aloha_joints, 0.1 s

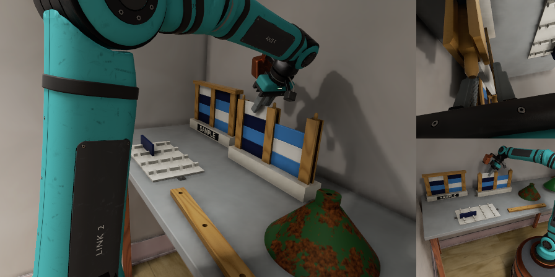R joints 4 3 96 35 71 -80, 738 76 205, 23 53 -82, -92 39 0, 24. Base. Camera -67 -318 371, 77 57 -30, 60 -80 5
[0.068, 0.052, 1.676, 0.615, 1.245, -1.390, 0.21, 0.000, 0.000, 0.000]

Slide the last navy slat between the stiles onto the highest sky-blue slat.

[0.068, 0.051, 1.659, 0.611, 1.259, -1.379, 0.21, 0.000, 0.000, 0.000]
